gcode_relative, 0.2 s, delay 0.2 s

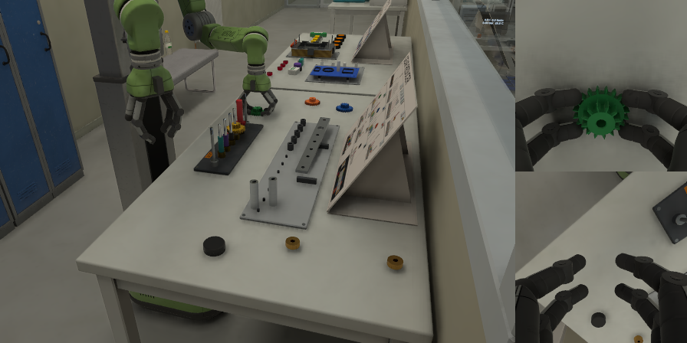R 277 -518 170, 0 0 -100, 59 80 0, 30, tips 18 -23 146, 18 23 147, -18 23 147, -18 -23 146. L 330 50 -3, 0 0 -100, 100 -1 0, 35, tips 18 25 130, 18 -25 129, -18 -25 129, -18 25 129. Base. Camera 749 -1266 544, -27 83 -49, 96 29 -3

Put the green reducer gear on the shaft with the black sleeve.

T1 G91 G1 X0.0 Y0.0 Z0.0 A0.0 B0.0 C0.0 S29.9
T2 G91 G1 X-0.1 Y-0.2 Z27.0 A0.0 B0.0 C0.0 S20.0
